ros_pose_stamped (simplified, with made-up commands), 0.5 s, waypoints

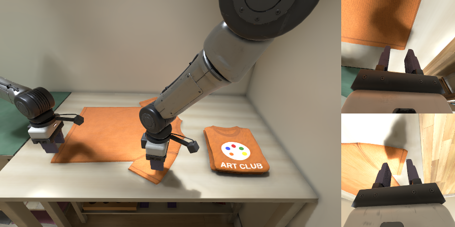R 68 -406 868, 0 0 -100, -94 -34 0, 39. L -40 -49 846, 0 0 -100, -85 -52 0, 37. Base. Camera -249 -606 1308, 73 38 -57, 48 -88 3
right_pose: {position: {x: 0.0684, y: -0.4064, z: 0.8678}, orientation: {x: -0.819, y: 0.574, z: -0.001, w: 0.001}}
right_gripper: {position: 0.0390}
left_pose: {position: {x: -0.0398, y: -0.0486, z: 0.8464}, orientation: {x: -0.872, y: 0.489, z: 0.003, w: 0.001}}
left_gripper: {position: 0.0370}
base: {forward: 0.0000, left: 0.0000, turn_left: 0.000}

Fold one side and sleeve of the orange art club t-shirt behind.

right_pose: {position: {x: 0.0579, y: -0.4018, z: 0.8467}, orientation: {x: -0.871, y: 0.491, z: -0.004, w: -0.001}}
right_gripper: {position: 0.0360}
left_pose: {position: {x: -0.0436, y: -0.0504, z: 0.8415}, orientation: {x: -0.872, y: 0.489, z: 0.002, w: 0.001}}
base: {forward: 0.0000, left: 0.0001, turn_left: 0.000}
